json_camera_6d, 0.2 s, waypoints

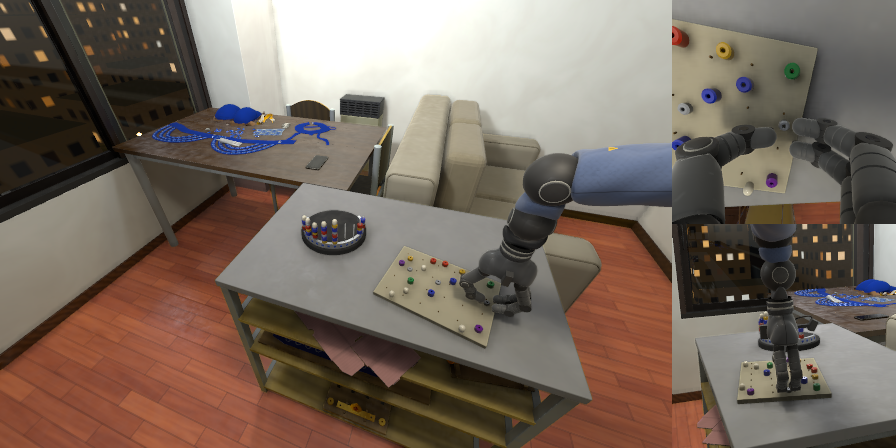R 385 200 710, 2 78 62, 89 27 -36, 16, tips 0 -21 159, 15 19 160, -15 18 160. Base. Camera 623, 0 -79 -61
{"arm": {"position": [0.385, 0.200, 0.710], "rotation": [0.446, -0.565, 0.694, 0.895, 0.265, -0.359], "gripper": 0.016, "thumb": [0.000, -0.021, 0.159], "index": [0.015, 0.019, 0.160], "middle": [-0.015, 0.018, 0.160]}, "base": [0.000, 0.000, 0.000]}

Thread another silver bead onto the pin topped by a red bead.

{"arm": {"position": [0.385, 0.206, 0.716], "rotation": [0.443, -0.565, 0.697, 0.896, 0.266, -0.355], "gripper": 0.016, "thumb": [0.000, -0.020, 0.159], "index": [0.015, 0.019, 0.160], "middle": [-0.015, 0.018, 0.160]}, "base": [0.000, 0.000, 0.000]}
